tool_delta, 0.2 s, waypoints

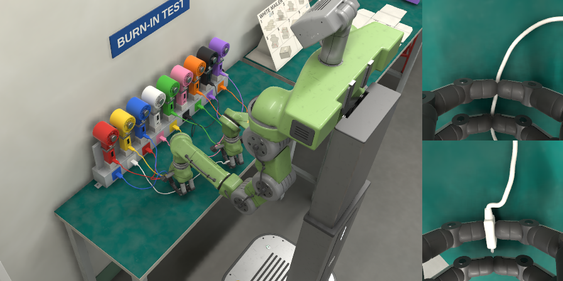R 129 1526 1309, 7 100 3, -41 0 91, 3, tips 18 -11 130, 18 8 130, -18 6 129, -18 -6 129. L -75 1523 1161, -2 100 -2, -62 0 78, 0, tips 18 10 131, 18 -3 131, -18 -7 131, -18 7 132. Base. Camera 1531, 2 73 68, 100 -3 0

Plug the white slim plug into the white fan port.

R500501501500501500497t500507497i500489493m500493496r500507496 L510500500500500500501t500492495i500511492m500512492r500487492 B501500500
